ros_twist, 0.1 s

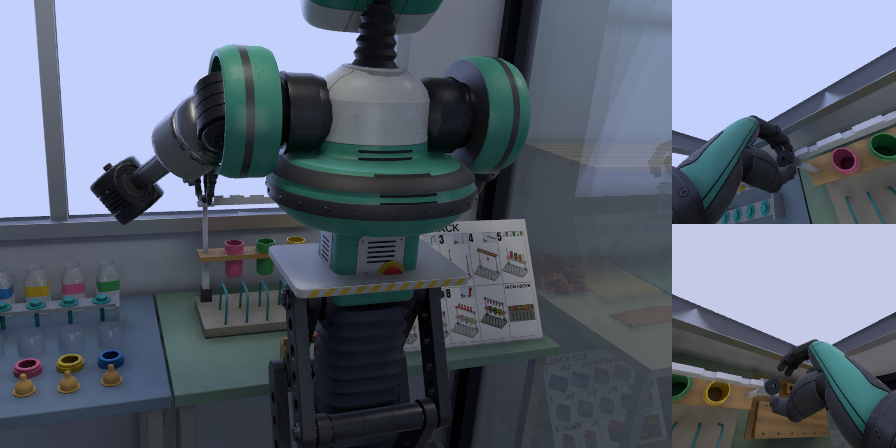R 570 -127 315, 0 -1 -100, 95 -31 0, 38, tips 14 20 124, 24 73 126, 7 73 125, -9 40 66, -21 39 60. L 569 172 289, 0 -1 -100, -99 -17 1, 18, tips 16 -31 124, 24 -62 125, 6 -66 125, -9 -40 58, -21 -41 52. Base. Camera -944 391 724, 89 -33 -31, -32 -94 6

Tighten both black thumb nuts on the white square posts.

right_twist: {linear: {x: 0.000, y: 0.000, z: 0.000}, angular: {x: 0.00, y: 0.00, z: 0.00}}
right_gripper: {position: 0.038}
right_thumb: {thumb_x: 0.000, thumb_y: 0.000, thumb_z: 0.000}
right_index: {index_x: 0.000, index_y: 0.000, index_z: 0.000}
right_middle: {middle_x: 0.000, middle_y: 0.000, middle_z: 0.000}
right_ring: {ring_x: 0.000, ring_y: 0.000, ring_z: 0.000}
right_little: {little_x: 0.000, little_y: 0.000, little_z: 0.000}
left_twist: {linear: {x: -0.005, y: 0.001, z: -0.001}, angular: {x: 0.02, y: 0.01, z: -1.16}}
left_gripper: {position: 0.004}
left_thumb: {thumb_x: -0.004, thumb_y: 0.011, thumb_z: 0.006}
left_index: {index_x: 0.000, index_y: -0.011, index_z: 0.006}
left_middle: {middle_x: -0.002, middle_y: -0.013, middle_z: 0.008}
left_ring: {ring_x: 0.000, ring_y: 0.000, ring_z: 0.000}
left_little: {little_x: 0.000, little_y: 0.000, little_z: 0.000}
cmd_vel: {linear: {x: 0.000, y: 0.000}, angular: {z: 0.00}}
